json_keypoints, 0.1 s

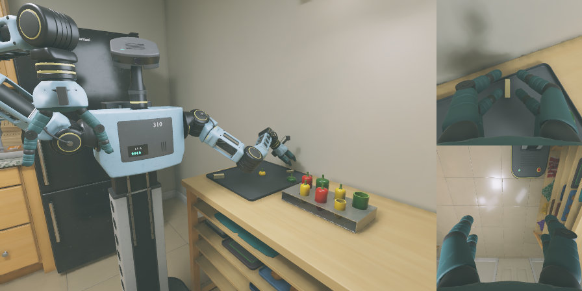R 381 -250 1219, 0 0 -100, 0 100 0, 112, tips 19 -66 131, 19 66 131, -19 66 131, -19 -66 131. L 160 798 938, 27 64 -72, 92 -39 0, 23, tips 18 19 131, 19 -20 131, -19 -19 131, -19 19 131. Base. Camera 906 -276 1330, -78 58 -23, 60 80 -1
{"right": {"points": [381.6, -249.8, 1339.0, 381.4, -315.5, 1218.9, 381.4, -183.8, 1219.0], "thumb": [18.6, -65.8, 131.2], "index": [18.6, 65.7, 131.2], "middle": [-18.6, 65.7, 131.2], "ring": [-18.6, -65.7, 131.2]}, "left": {"points": [127.4, 721.2, 1023.8, 179.8, 789.6, 937.7, 140.4, 806.2, 937.5], "thumb": [18.5, 19.3, 131.3], "index": [18.6, -19.7, 131.2], "middle": [-18.6, -19.4, 130.8], "ring": [-18.6, 18.9, 130.9]}, "base": [0.0, 0.0, 0.000]}

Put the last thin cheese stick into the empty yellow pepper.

{"left": {"points": [125.5, 720.5, 1001.7, 177.4, 789.3, 915.4, 137.6, 805.7, 915.3], "index": [18.6, -20.0, 130.8], "middle": [-18.6, -19.8, 130.9], "ring": [-18.6, 19.2, 131.0]}}
